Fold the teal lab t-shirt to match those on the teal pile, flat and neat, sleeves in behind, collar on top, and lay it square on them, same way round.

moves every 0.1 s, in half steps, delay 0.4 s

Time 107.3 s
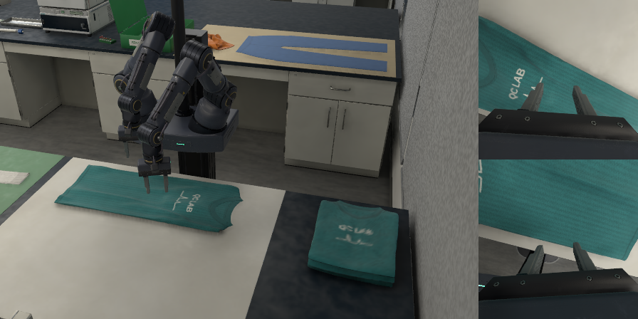C532 R401754654499600500400499492053e430636697 L427755595501600500400501491053e465644640

R543540499500520498500e536538495 L455540507498520500500
R529536500500514500500e527532490 L471536506500514502500
R520534500500510500500e515526485 L481534506500510502500
R511532502e508520480 L491534504
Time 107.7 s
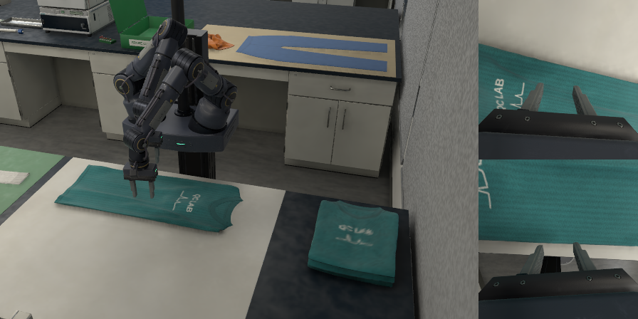C532 R416762654499600500401499517053e442645698 L412763597501600500402501517053e454653636

R502532502 L494532501
R500532502 L498530500
R500530502 L500530502
R500516502 L500518502
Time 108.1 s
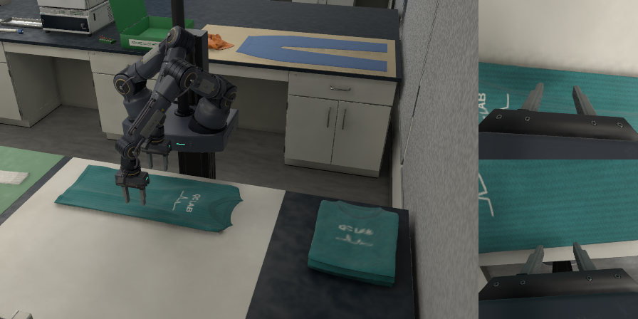C532 R421770653499600501404499526053e446651696 L406771598500600500404500527053e450659634

hold
hold
R498500502
hold
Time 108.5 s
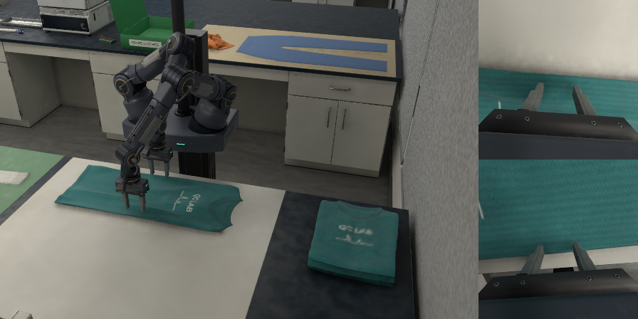C532 R422777653499600501404499526053e447654691 L406778597500600500404500527053e449663633

hold
hold
hold
hold
R500504502 L498504502
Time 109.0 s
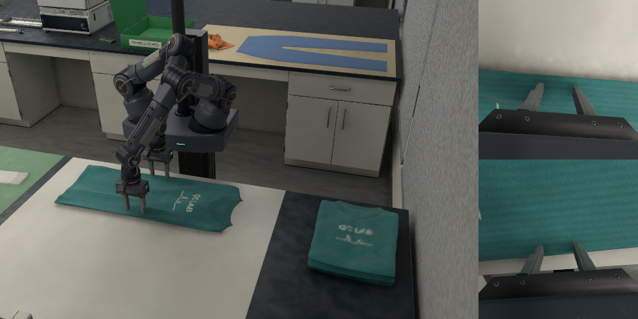C532 R421777653500600500404499526053e446654691 L406778597500600500404500527053e449663633

R500516502 L498514502
R500520502 L500518502
R500514500 L500514500
R498506502500502500497 L500508502500500500497
R498504502 L500506502
R500504502 L500506502
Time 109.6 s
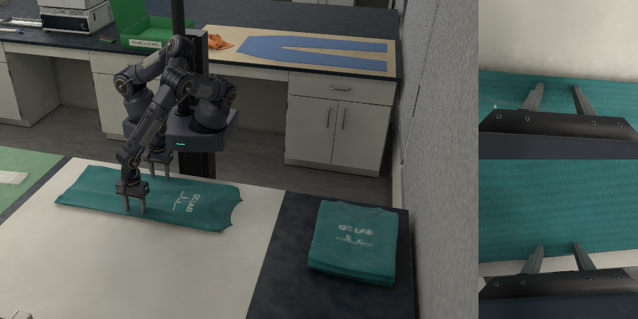C532 R422780653499600501404499526053e446656689 L406780597500600500404500527053e448665632

R500504502498500500509 L500506502500500498496
R500504502
R498504502 L500504502500500500503
R498504500
